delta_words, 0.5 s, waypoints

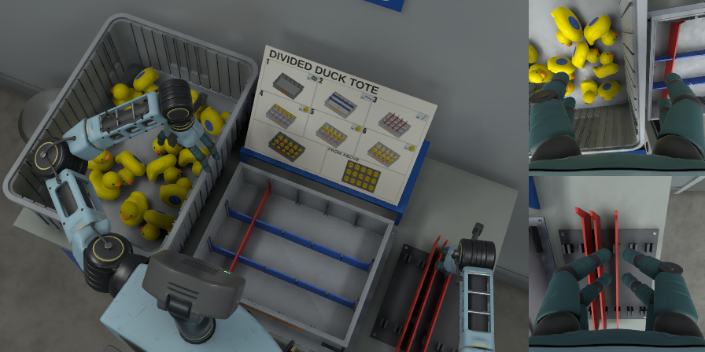R 436 1589 481, 8 98 19, 92 0 -40, 13, tips 18 -15 131, 19 15 130, -19 14 131, -19 -15 131. L -198 1443 727, 0 100 0, 85 0 -53, 112, tips 19 66 131, 19 -66 131, -19 -66 131, -19 66 131. Base. Camera 1699, -1 91 41, 100 1 0

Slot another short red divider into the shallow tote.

R left 28 down 37 near 61 tipnear 9 tipleft 4 open 1t500500500i500500500m500501500r500500500 L right 0 tipaway 0
